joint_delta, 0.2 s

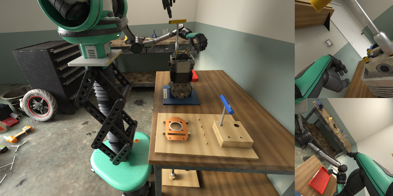R joints 126 18 -106 108 121 -23 -20, 349 186 1245, 24 29 -93, -13 96 26, 96, tips 18 -31 114, 24 128 113, 4 135 117, -15 130 111, -34 115 94. L joints 18 23 0 93 84 -67 -60, 534 166 1041, 32 -49 -81, -42 69 -59, 16, tips 15 -31 124, 21 -62 125, 4 -62 125, -12 -63 122, -28 -65 109. Torso joints 378. Base. Camera 313 -736 1242, -11 85 -51, 99 9 -6

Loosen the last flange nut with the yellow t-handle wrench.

R661442408509482521690500t509498499i500502499m500500500r500500500l500501499 L500501501502501499501501t500500500i500500500m500500500r500500500l500500500 T499 B500500500
